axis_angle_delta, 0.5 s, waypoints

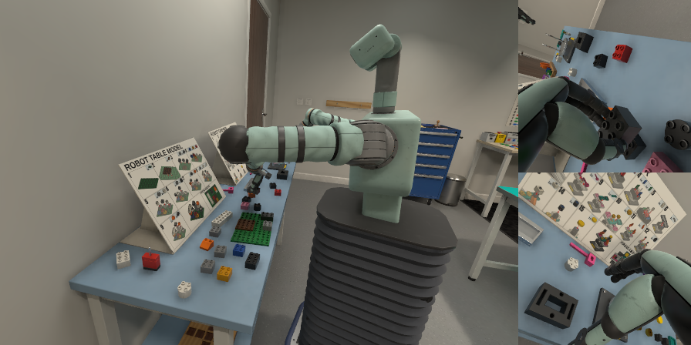R 439 -373 182, 0 0 -100, 100 0 0, 81, tips 13 -10 103, 18 89 104, 3 90 105. L 455 32 82, 26 2 -96, -7 100 0, 26, tips 13 -20 104, 17 -58 105, 3 -58 105. Base. Camera 35 864 483, 41 -85 -33, -89 -45 5

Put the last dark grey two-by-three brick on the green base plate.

right position: 0.0 0.5 0.2; rotation: -0.47 0.79 0.39 0.1; thumb: 0.0 0.0 0.0; index: 0.0 0.0 0.0; middle: 0.0 0.0 0.0
left position: 0.0 0.4 0.0; rotation: 0.89 -0.44 0.12 0.3; gripper: 1.1; thumb: 0.3 -2.8 -1.0; index: 0.0 1.9 -0.6; middle: 0.0 0.9 -0.3
base: -5.2 7.6 10.3
